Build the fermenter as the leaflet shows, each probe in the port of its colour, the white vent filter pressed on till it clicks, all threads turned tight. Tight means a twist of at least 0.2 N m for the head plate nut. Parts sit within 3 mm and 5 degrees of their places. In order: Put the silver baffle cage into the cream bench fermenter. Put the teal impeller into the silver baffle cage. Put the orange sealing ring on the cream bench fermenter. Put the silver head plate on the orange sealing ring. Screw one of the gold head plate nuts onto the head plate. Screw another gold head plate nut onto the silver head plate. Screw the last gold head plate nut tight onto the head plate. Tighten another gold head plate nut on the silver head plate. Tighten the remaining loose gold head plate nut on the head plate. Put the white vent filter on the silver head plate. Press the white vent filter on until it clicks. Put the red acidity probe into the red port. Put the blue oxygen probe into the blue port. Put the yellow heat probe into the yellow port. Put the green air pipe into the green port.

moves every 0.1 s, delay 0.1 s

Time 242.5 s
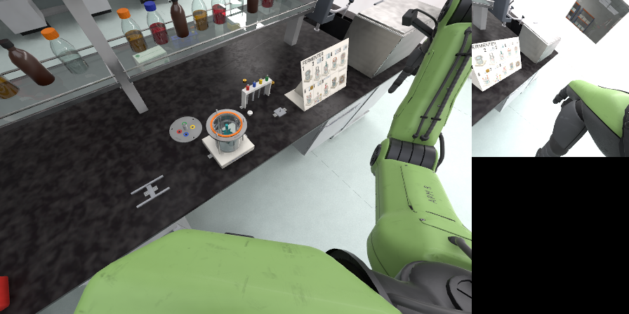C561 R622585362500600495576503565072t515488623i515606624m506543574r490540566e590585295

R499500500 B500500440
B500500448
B500500456
R499500500 B500500465
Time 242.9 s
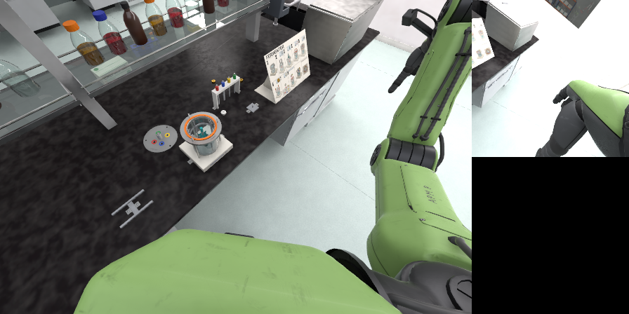C561 R622585362500600495576503565072t515488623i515606624m506543574r490540566e590585295

B500500475
R498500501 B500500485
B501500494
B507500500
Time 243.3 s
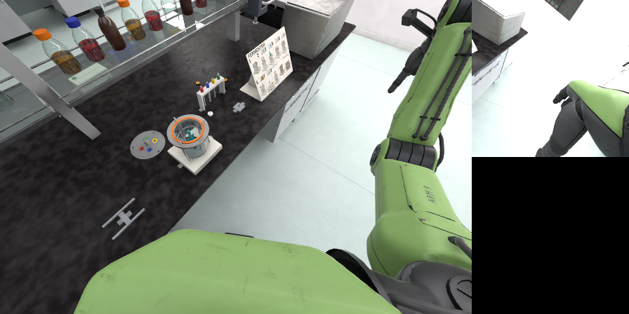C561 R622585362500600495576503565072t515488623i515606624m506543574r490540566e590585295

B518500501
B531500501
B542500501
B552500501
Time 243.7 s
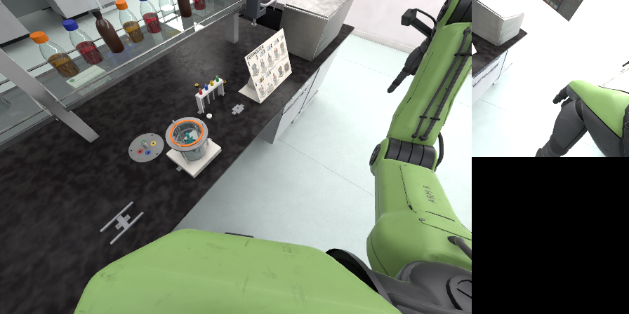C561 R622585363500600496576503565072t515488623i515606624m506543574r490540566e591585297

B560500500
B565500500
B568500500
B570500500
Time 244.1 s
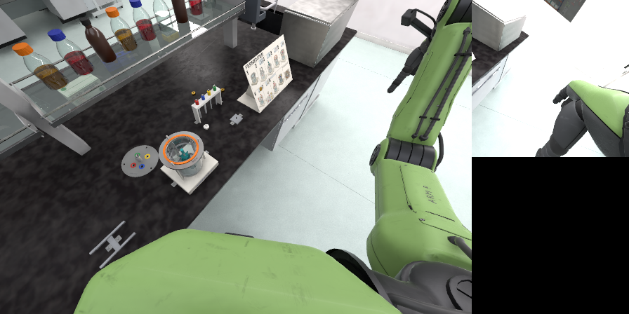C561 R621585362500600495576503565072t515488623i515606624m506543574r490540566e590585295

B570500500
B567500501
B562500501
B555500501
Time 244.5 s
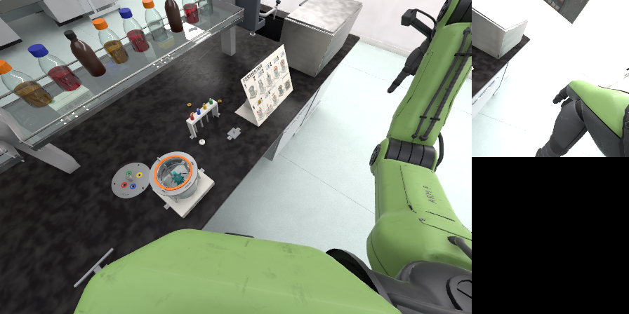C561 R621585362500600495576503565072t515488623i515606624m506543574r490540566e590585295

B545500500
B535500500
B523500500
B512500500
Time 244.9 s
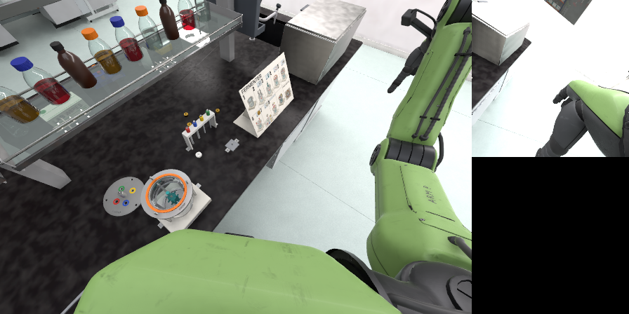C561 R621586362500600495576503565072t515488623i515606624m506543574r490540566e590585294

B503500502
B499500505
B499500510
B500500515
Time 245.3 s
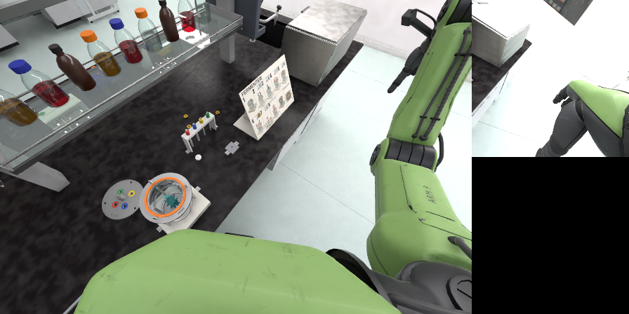C561 R622585362500600495576503565072t515488623i515606624m506543574r490540566e590585295

B500500520
B500500524
R499500501500499500500 B500500529
R498499499 B500500533
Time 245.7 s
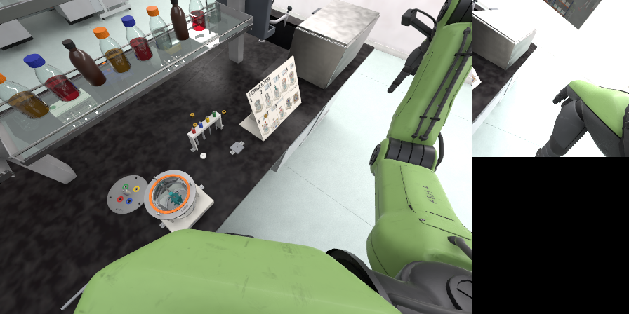C561 R621585362500600495576503565072t515488623i515606624m506543574r490540566e590585295

B500500537
B500500541
B500500546
B500500550
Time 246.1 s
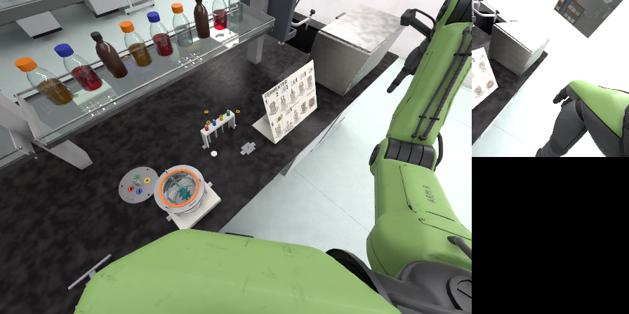C561 R621585362500600495575503566072t515488623i515606624m506543574r490540566e590585296

R499500500 B500500554
B500500558
B500500561
B500500564
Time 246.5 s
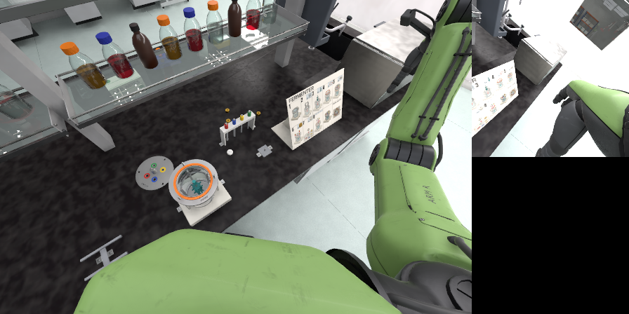C561 R621585362500600495575503566072t515488623i515606624m506543574r490540566e590585296

B500500568
B500500572
B500500574
R499499501 B500500577
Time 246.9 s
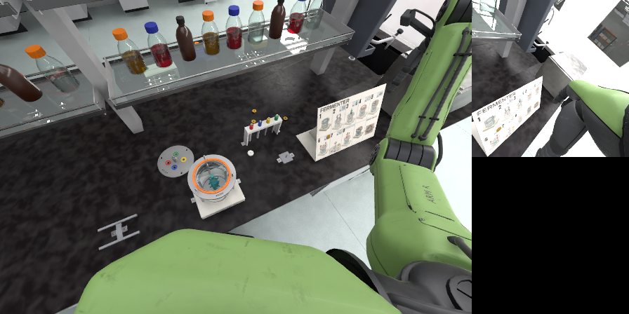C561 R621585362500600495575503566072t515488623i515606624m506543574r490540566e590585295

B500500579
B500500582
R499500500 B500500583
B500500585
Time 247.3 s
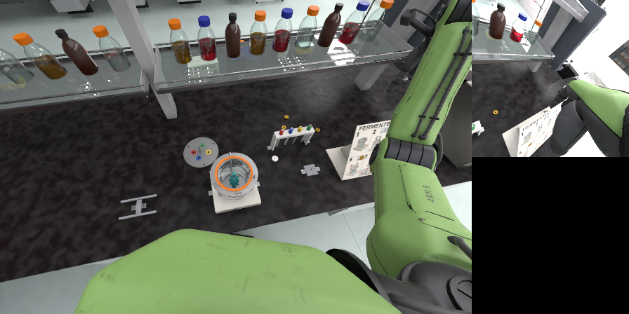C561 R621585363500600495575503566072t515488623i515606624m506543574r490540566e590585296

B500500587
B500500590
B500500591
B500500592
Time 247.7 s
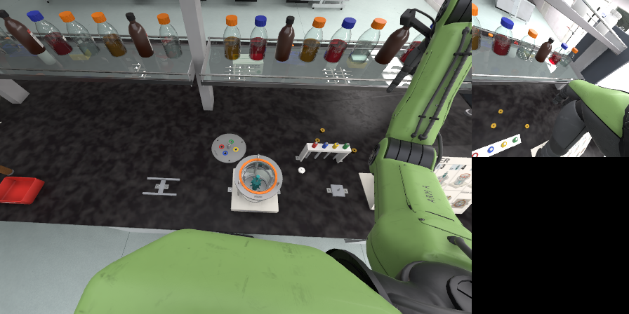C561 R621585363500600495575503566072t515488623i515606624m506543574r490540566e590585296

B500500593
B500500593
B500500594
B500500593
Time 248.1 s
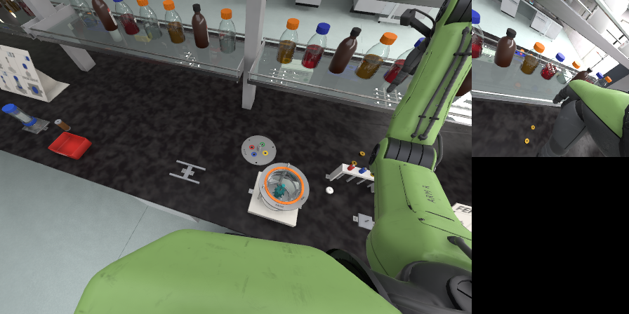C561 R621585363500600495575503566072t515488623i515606624m506543574r490540566e590585295

B500500593
B500500593
B500500593
B500500592
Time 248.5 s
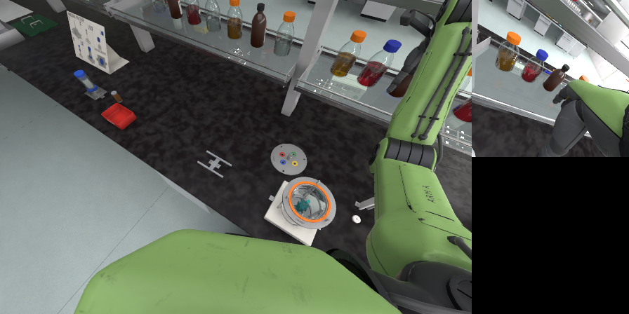C561 R621585363500600495575503566072t515488623i515606624m506543574r490540566e590585295

B500500591
B500500589
B500500587
B500500585
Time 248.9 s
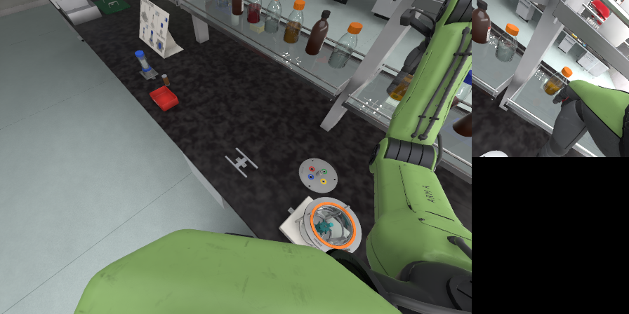C561 R621585363500600495575503566072t515488623i515606624m506543574r490540566e590585295

B500500584
B500500582
B500500579
B500500576
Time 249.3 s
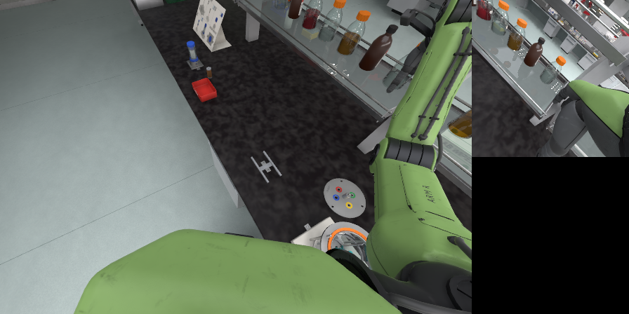C561 R621585363500600495575503566072t515488623i515606624m506543574r490540566e590585295

B500500573
B500500571
B500500567
B500500564
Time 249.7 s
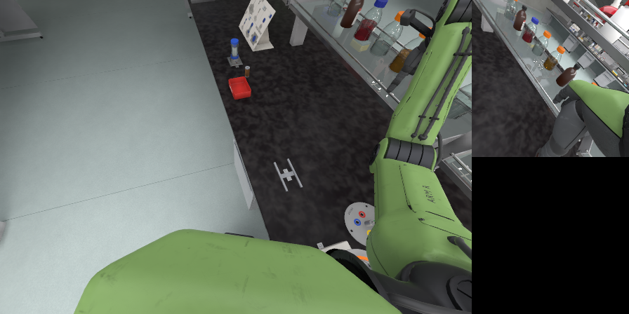C561 R621585363500600495575503566072t515488623i515606624m506543574r490540566e590585295

B500500560
B500500557
R500500499 B500500552
B500500549
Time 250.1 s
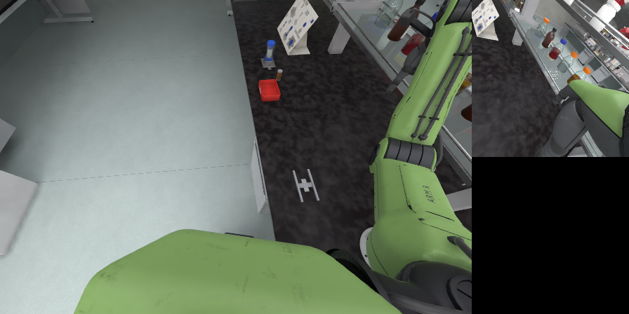C561 R621585363500600495575503566072t515488623i515606624m506543574r490540566e590585295

B500500544
R500499500 B500500541
B500500536
B500500532
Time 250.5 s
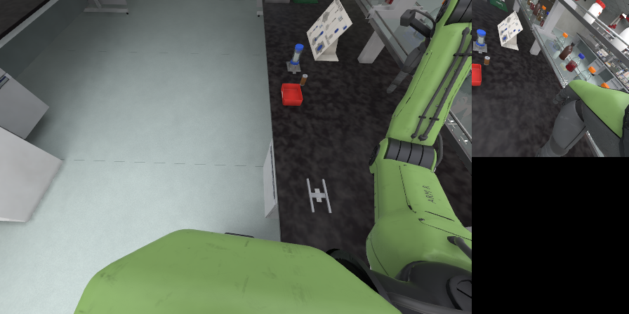C561 R621585362500600495575503566072t515488623i515606624m506543574r490540566e590585295

B500500527
R500500499 B500500523
B500500518
R501500499 B500500514
